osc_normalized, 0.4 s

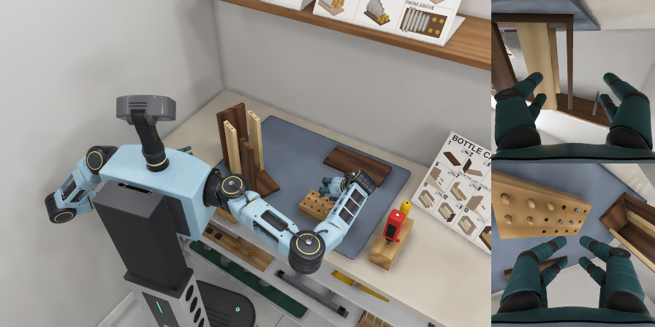R 335 -466 143, 38 51 -77, -16 86 49, 18, tips 19 -17 131, 19 17 131, -19 17 131, -19 -17 131. L 362 89 118, 81 -59 0, 59 81 0, 86, tips 19 51 131, 19 -51 131, -19 -51 131, -19 51 131. Base. Camera -655 -645 1291, 63 32 -71, 37 -92 -8

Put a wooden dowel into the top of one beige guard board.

[-0.135, -0.206, -0.161, -0.461, -0.219, 0.322, 0.68, 0.000, 0.000, 0.000, 0.000, 0.000, 0.000, 0.000, 0.000, 0.000, 0.000, 0.000, 0.000, 0.000, 0.000, 0.000, 0.000, 0.000, 0.000, -0.55, 0.000, 0.000, 0.000, 0.000, 0.000, 0.000, 0.000, 0.000, 0.000, 0.000, 0.000, 0.000, 0.000, 0.000, 0.000]
